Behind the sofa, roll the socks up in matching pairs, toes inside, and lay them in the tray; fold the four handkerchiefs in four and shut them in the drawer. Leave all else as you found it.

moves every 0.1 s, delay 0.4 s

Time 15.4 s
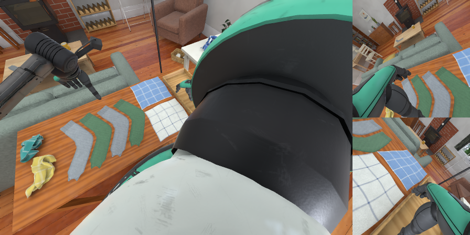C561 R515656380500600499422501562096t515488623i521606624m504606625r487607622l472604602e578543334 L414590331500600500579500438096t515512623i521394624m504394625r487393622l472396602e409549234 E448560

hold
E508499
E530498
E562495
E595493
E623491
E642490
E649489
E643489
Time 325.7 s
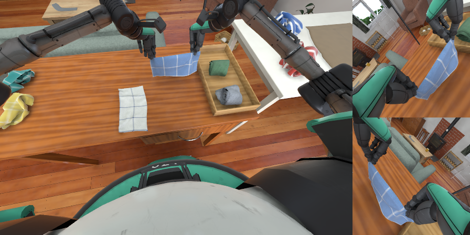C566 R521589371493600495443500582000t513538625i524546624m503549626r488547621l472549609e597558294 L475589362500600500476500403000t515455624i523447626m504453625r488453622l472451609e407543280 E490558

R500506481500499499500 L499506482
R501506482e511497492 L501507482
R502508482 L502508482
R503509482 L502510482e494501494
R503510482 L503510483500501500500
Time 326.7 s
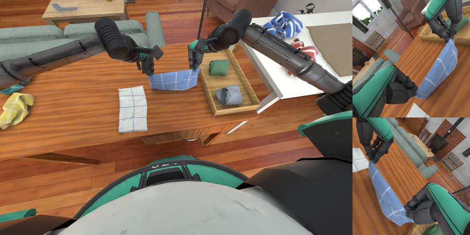C566 R520595352495600497442500582000t513539625i524546624m503549626r488547621l472549609e607558285 L474595344500600500475500403000t515455624i523447626m504453625r488453622l472451609e397546272 E490558

R503512484501499501500 L503512483501500500500
R504512484 L503512484501500500500
R504512483501500501500 L502512484501500500500
R503511483 L502511484502500499500
R503511484501500501500 L503512483
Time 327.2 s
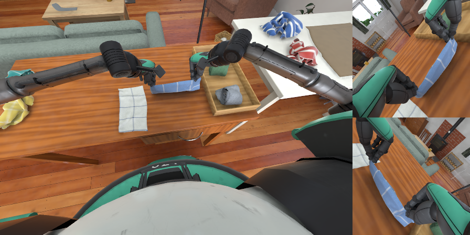C566 R522602343495600498442499582000t513539625i524546624m503549626r488547621l472549609e612557279 L476602334500600501475501403000t515455624i523447626m504453625r488453622l472451609e395550268 E490558

R503512484 L503512483501500500500
R503512483501500501500 L503511483501500500500e498504495
R503511483 L503511483
R504511483501500500500 L502511483501500500500
R503511483501500501500 L503511483501500500500
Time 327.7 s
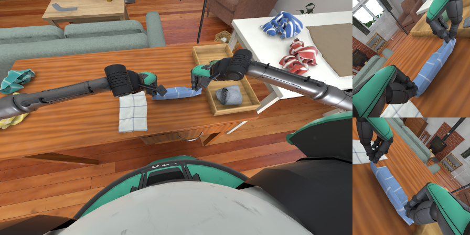C566 R524608334494600500442496581000t513539625i524546624m503549626r488547621l472549609e616555273 L478608326501600504475504403000t515455624i523447626m504453625r488453622l472451609e393554264 E490558

R503511482501500501500 L503511483501500499500
R503510482 L503510483501500499500
R504510483501500500500 L502510482501500500500
R503510483 L502510482501500500500
R503509483501500501500 L503509484501500500500
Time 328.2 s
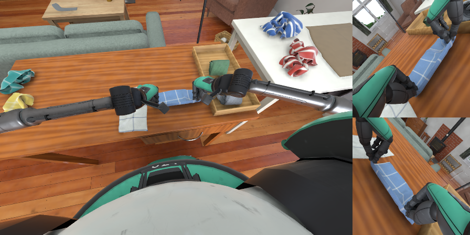C566 R525614326493600502442494581000t513539625i524546624m503549626r488547621l472549609e620553268 L479614318501600506475506403000t515455624i523447626m504453625r488453622l472451609e392557261 E490558

R502505489 L502505490501500500500
L501502496
hold
hold
hold
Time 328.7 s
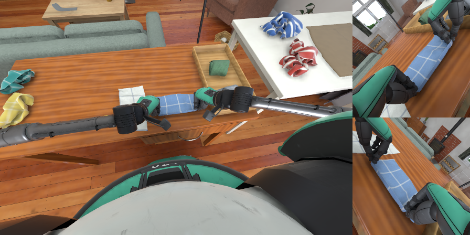C566 R527619316491600504442491581000t513539625i524546624m503549626r488547621l472549609e622550264 L481620308502600508475508404000t515455624i523447626m504452625r488453622l472451609e392562257 E490558

hold
hold
L499501501
hold
L500500500
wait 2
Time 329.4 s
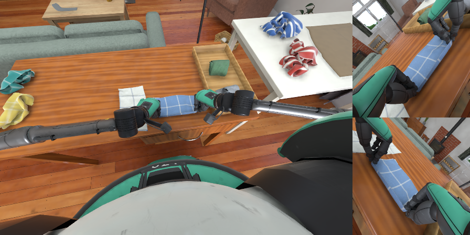C566 R527620315491599504442491581000t513539625i524546624m503549626r488547621l472549609e623550263 L481620307502600508475509404000t515455624i523447626m504452625r488453622l472451609e392562256 E490558

hold
Rt504520492i496493497m501495496r500502501l499502500 L500499499t502484493i497513495m500504498r499498500l500498500
R500500499t503507497i498502500m501505499r499508501l497508501 L500498498t501497497i498502498m500494499r499493500l499491501
R500499498t502493499i499514502m501512500r500516501l499516501 L500498498t500513500i498490500m500487500r499483500l499484501
Rt503487500i500518502m501514500r500518500l500517500 L500498499t500519500i499487499m501484500r500482500l500482500e499497502
R500498499t503485500i499519500m500512499 L500497499t500520501i498486499m501486500l501489499e499496502
R499498499t501491500i499514499m500509499l501507499 L501497499t500511500i499492499m500490500l501494499
R499497499t500497500i499505499l501503500 L501497498t500503500m500495500r500498500l501497500
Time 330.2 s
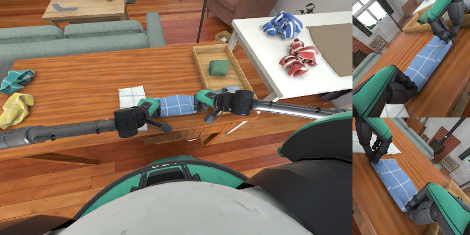C566 R527620315491599504442491581000t512539625i522548625m504550626r487549622l471551609e623550263 L481620307502600508475509404000t515455624i523446627m503451625r487451622l472449609e392562256 E490558

R500497499t500501500r500501500 L501497498i500501500m500499500
R500497499i500498500 L500497499
R500497499 L500497499
R500497499 L500497499
R500497499 L500497499
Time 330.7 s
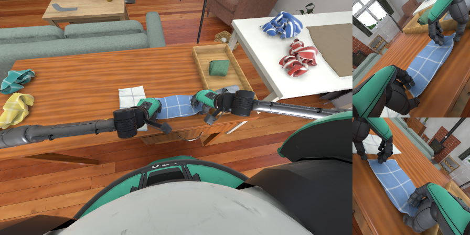C566 R527619315491599504442491581027t515525624i521569625m504567625r487567622l472569609e623550263 L481619306502600508475509404028t515475624i521432625m504432625r487433622l472431609e391561257 E490558

R500497499 L500497499
R501497499 L500497499
hold
R500499500 L500499500
hold
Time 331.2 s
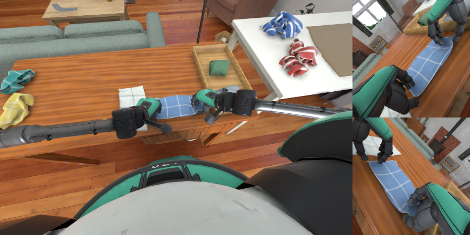C566 R527618314491599504442491581026t515527624i521567625m504568625r487568622l472570609e623549263 L481617306502600509475509404026t515474624i521433625m504433625r487432622l473430610e391561257 E490558

hold
R499491501498499499500 L497492501499501500500
R499483502497498498500 L495484501499502500500
R498480503497497497500 L493481502499502500500
R498481503497497497500 L493481502498502500500
R498480504497498498500 L493481502498503500500
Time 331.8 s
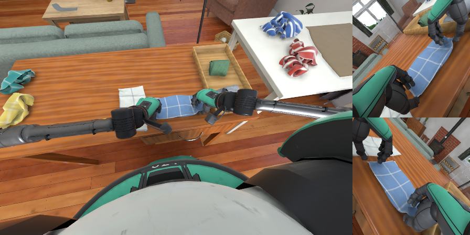C566 R527617314491599504442491581026t515527624i521567625m504568625r487568622l472570609e623548263 L481617305502600508475509404026t515474624i521433625m504433625r487432622l473430610e391561257 E490558

R499482504497498498500 L494482503499503500500
R499489502 L496489501
hold
R500499499
hold
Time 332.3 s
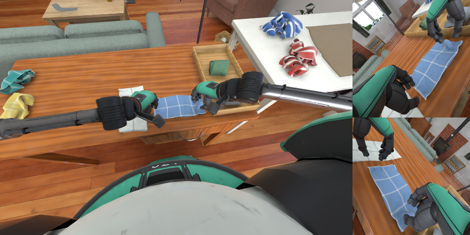C566 R527607315495600499439498579026t515527624i521567625m504568625r487568622l472570609e623546265 L478607306502600506471506404026t515474624i521433625m504433625r487432622l473430610e387555255 E490558

hold
B494503500
B484508500
L499499498500500500500 B472513500
B463517501
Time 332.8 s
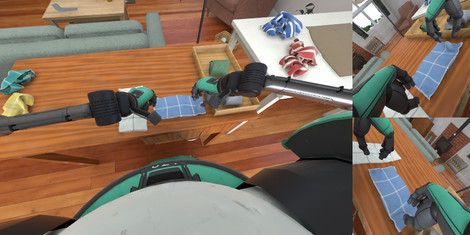C566 R526605316496600497438500578026t515527624i521567625m504568625r487568622l472570609e623546266 L477605307502600505470506405026t515474624i521433625m504433625r487432622l473430610e386553255 E490558

B454521501
B449524500
L500499499 B447526500
B447525500
B449524500
